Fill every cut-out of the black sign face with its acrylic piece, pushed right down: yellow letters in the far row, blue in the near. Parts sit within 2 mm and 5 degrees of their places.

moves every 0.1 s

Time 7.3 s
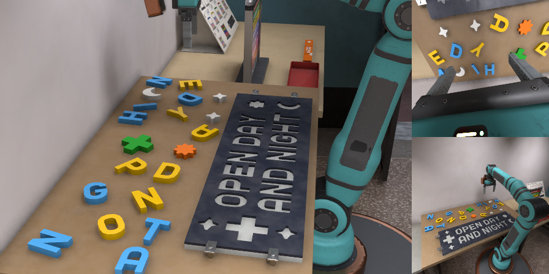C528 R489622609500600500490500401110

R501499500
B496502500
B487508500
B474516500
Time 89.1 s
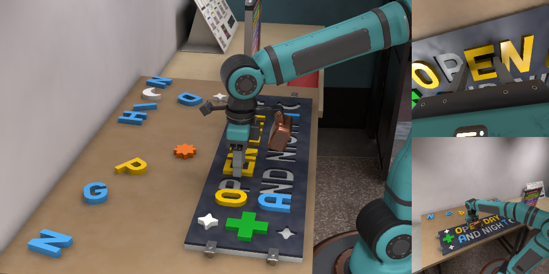C528 R519676533500600500519500598052

R495476504500501500500
R488475510500502500518
R475478521500504500500
R463484532500505500500
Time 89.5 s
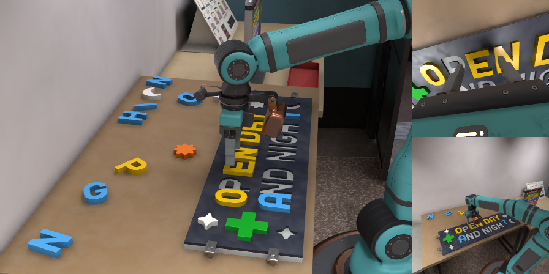C528 R514668537500600500521500598070

R450493542500507500500
R442502549500508500500
R442511549500509500500
R447517546501508500500
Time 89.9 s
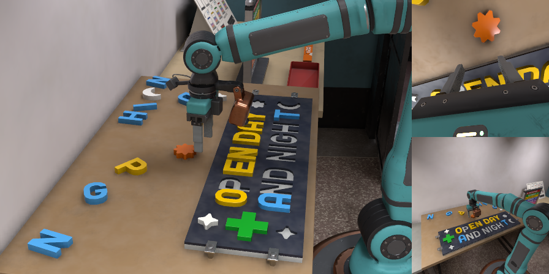C528 R495669552500600499530501595070

R459518536501507500500
R472515525
R485510514501503501500
hold
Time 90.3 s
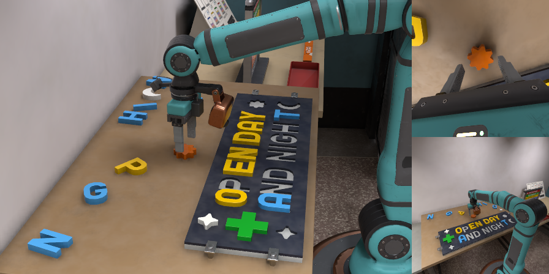C528 R486674560501600500535500594070

hold
hold
hold
R500504500
R500509500
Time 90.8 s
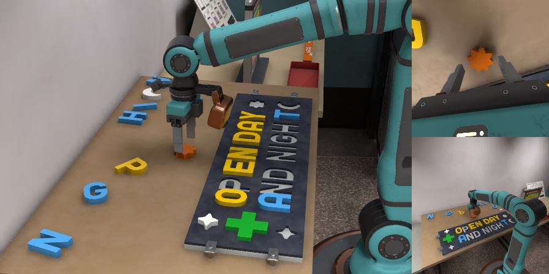C528 R486675560500600500535500594070

R500513500
R501513500
R501509500
R501504500500500500460
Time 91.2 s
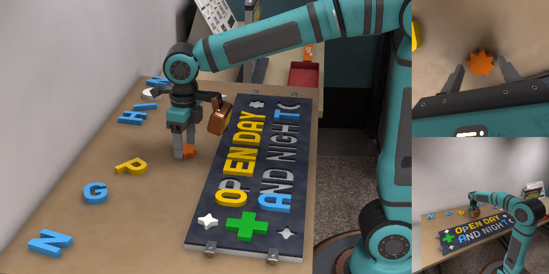C528 R486679560500600500535500594070

R501501500500500500460
R501500500500500500460
R501500500500500500490
R501498500500500500490
R501490500500500500490
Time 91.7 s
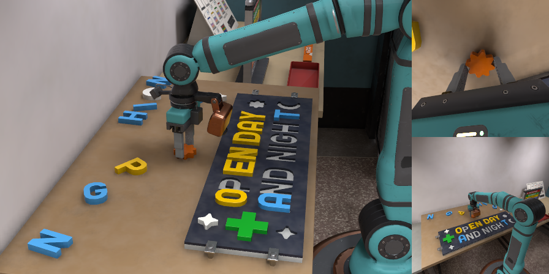C528 R486679561500600500535500594054

R501479501
R505469505500502500500
R511464513500505500500
R521468526500511500500
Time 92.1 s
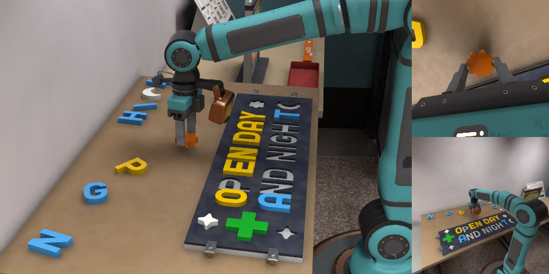C528 R488670563500600500538500592054

R530475539500517500500
R540486552500523500500
R547493561500526500500
R551497566501528500500
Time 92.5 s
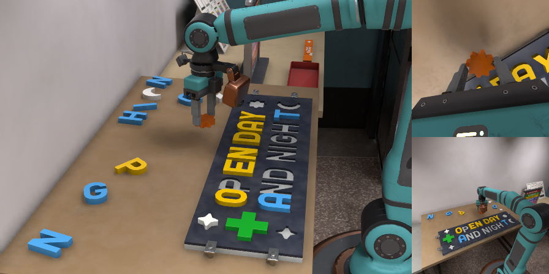C528 R500665580500600499560501580054

R553499568501529500500
R554499569501530500500
R554500569501530499500
R554501569501530499500
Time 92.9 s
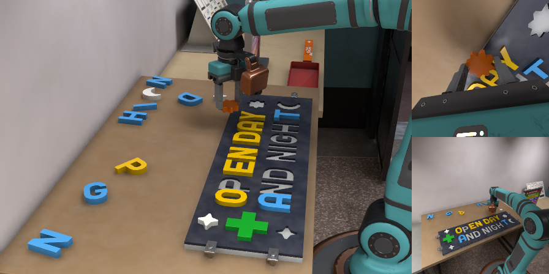C528 R515665599499600499580501559054

R553504568501529499500
R550509564501527499500
R545514557501524499500
R535514544501519499500
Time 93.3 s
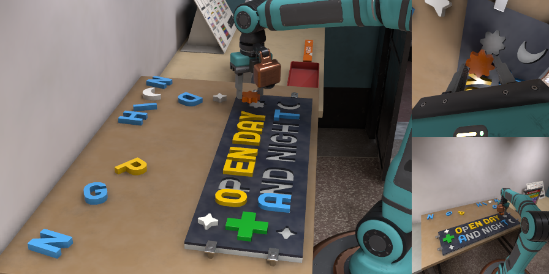C528 R532669622499600499596501529054

R524512530501513499500
R514507516
R507504507
R503501502501501500500
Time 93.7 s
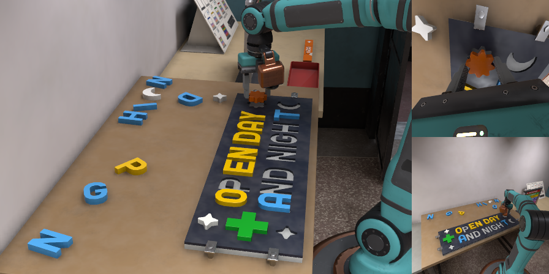C528 R537671628500600500598500521054

hold
hold
hold
R500504500
R500509500500501500500
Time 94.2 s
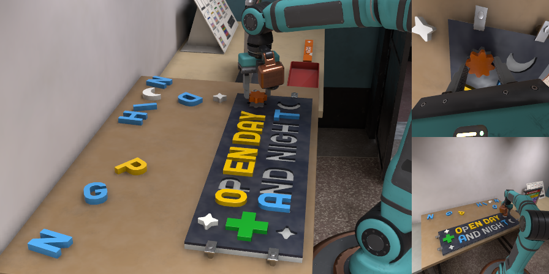C528 R537672628500600500598500521054

R500510500
R500508500
R501504499
R502502498
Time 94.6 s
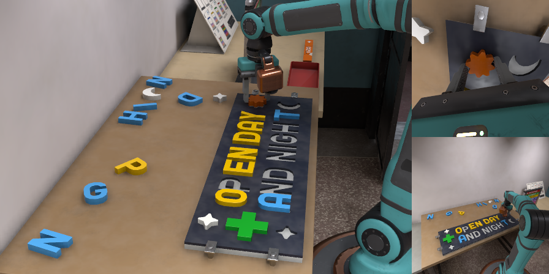C528 R537675629500600500598500520054

hold
R503499500
R502499501
R500500502
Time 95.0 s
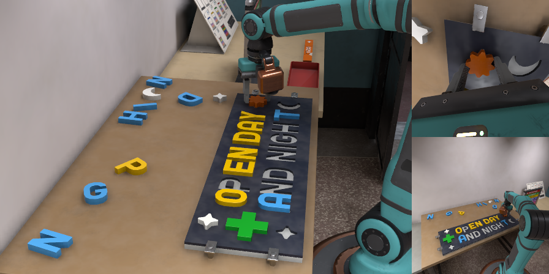C528 R537675629500600500598500520054

R500502501
R500505499
hold
hold
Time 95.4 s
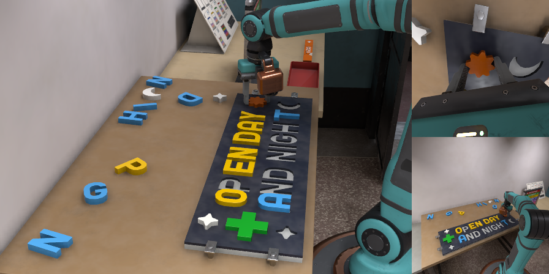C528 R537676629500600500598500520055

hold
R501501499500500500510
R501501499500500500509
hold
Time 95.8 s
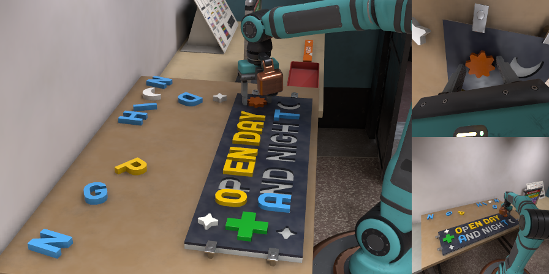C528 R537677629500600500598500520063

hold
R501494500
R501487500
R498480501500501500500
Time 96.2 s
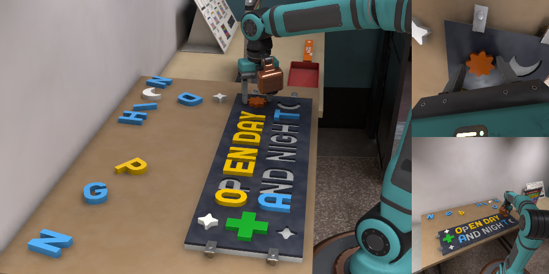C528 R537675629500600500598500520063

R492475502500504500500
R480475505500511500521
R465480510500519500500
R450486514500527500500
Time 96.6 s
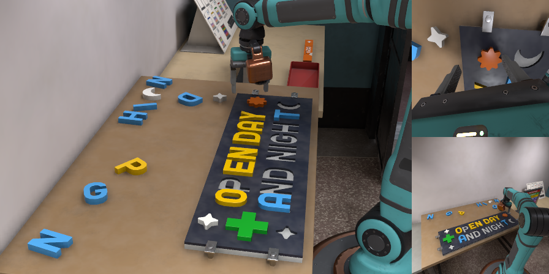C528 R532668630500600500600500510084

R437493517500533500500
R430498520500536501500
R426503521501538501500
R428509520501537501500
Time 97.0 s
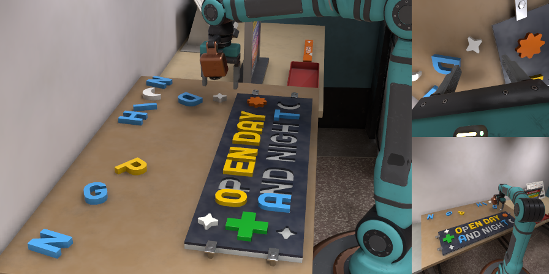C528 R507667637501600500594499466084

R433515518501535501500
R446518515500529501500
R461517510500521501500
R476512506500513501500
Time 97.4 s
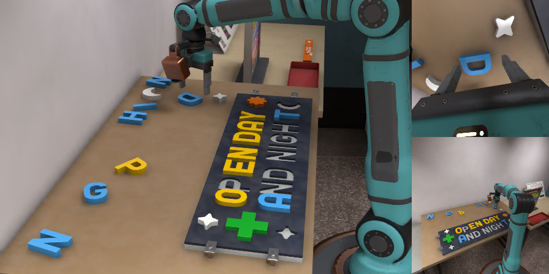C528 R490672642501600500580499440084

hold
hold
hold
R500500499
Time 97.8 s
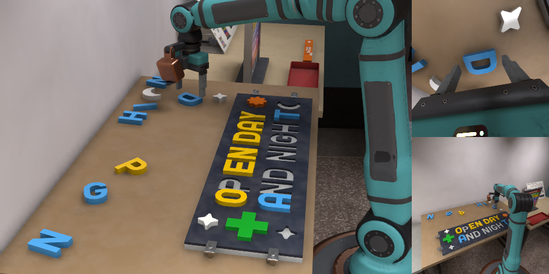C528 R487674643500600500576500436084

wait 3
R501498499
R501498498
hold
hold
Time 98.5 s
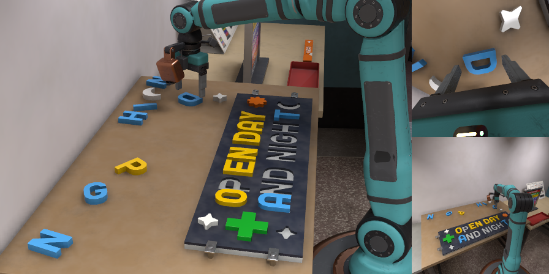C528 R487674643500600500577500436084

hold
R501503499
R501508499
R501512499
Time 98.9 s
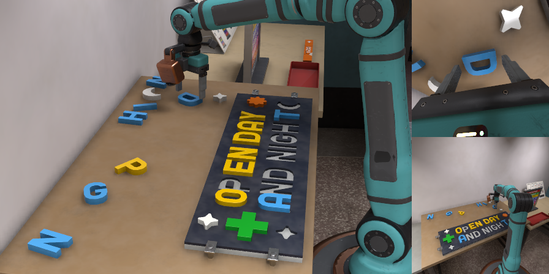C528 R487676643500600500577500436084

R501512499
R501509499
R501505499500500500460
R501501499500500500460
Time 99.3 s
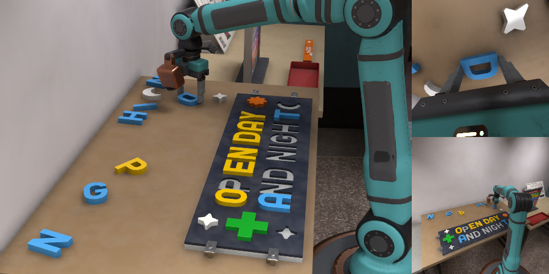C528 R487679643500600500577500436069

R501499499500500500460
R500499499500500500490
R500497499500500500490
R501489499500500500490
R502479498500501500500
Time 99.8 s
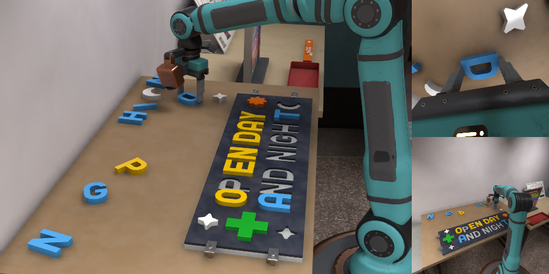C528 R487678643500600500577500436069

R504469493500504500500
R507464485501509500500
R514468470501519500500
R522475454500529500500
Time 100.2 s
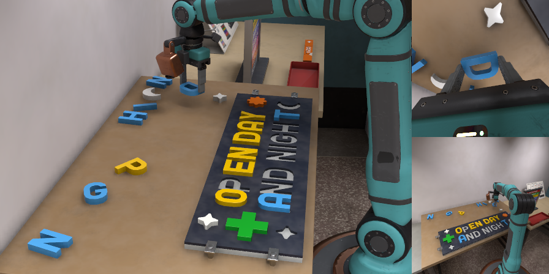C528 R490668637500600500567500426069

R529485439500539500500
R534492430500545500500
R536496424500549500500
R538498422500550501500
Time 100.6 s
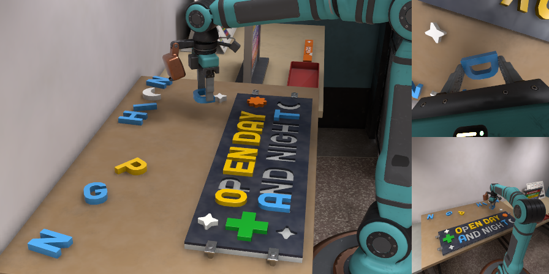C528 R500665614501600501523500403069

R538498421500551501500
R538499422499551501500
R538499422499551500500
R538499422499551500500
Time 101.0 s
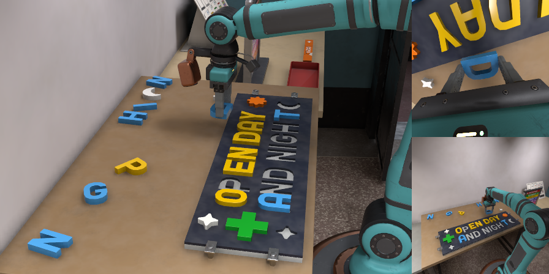C528 R513665589500600501466501406069

R538499422499551500500
R538499422499551500500
R537499423499550500500
R536499424499550500500
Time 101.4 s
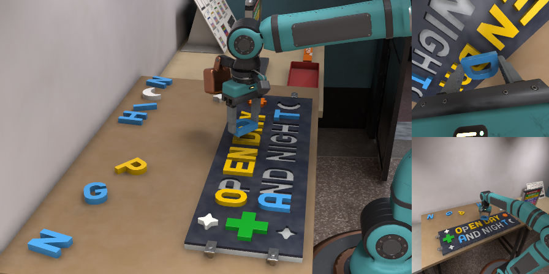C528 R525665564500600501420500440069

R535500426499549500500
R535502427499547500500
R534507431499545500500
R531512436499542500500
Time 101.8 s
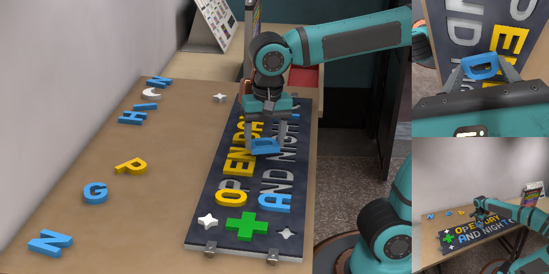C528 R536667540499600501401500490069

R526514448499534500500
R519512462498525499500
R511508477498515499500
R505504488
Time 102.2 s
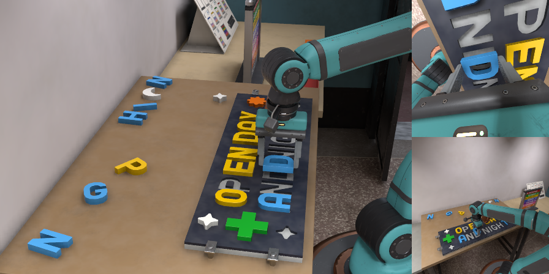C528 R542671528500600500402500517069

hold
hold
hold
R501504500
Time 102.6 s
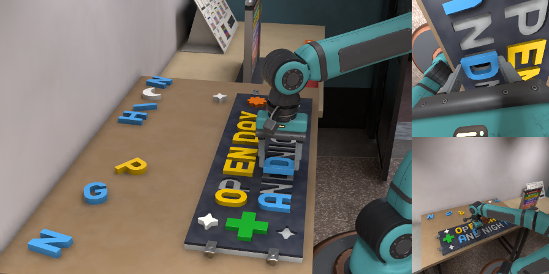C528 R542671527500600499402500518069

R500509500
R500511500
R500508499
R502504499
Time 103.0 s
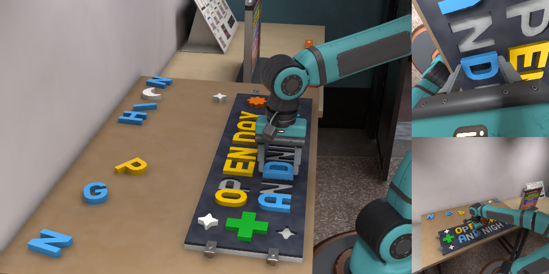C528 R542675527500600500402501518069

R503501500
R502500501
R501500502
R499501502
